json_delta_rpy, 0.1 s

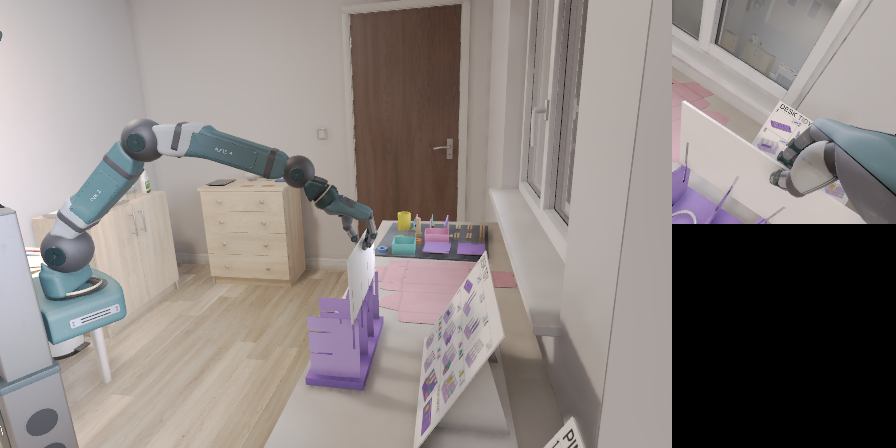R 559 -516 305, 23 2 -97, 47 -88 9, 0, tips 15 38 124, 21 52 125, 4 52 125. Base. Camera -266 -1223 669, 69 67 -28, 68 -73 -5

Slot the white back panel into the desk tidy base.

{"arm": {"position": {"x": 0.0, "y": 0.1, "z": -7.5}}}
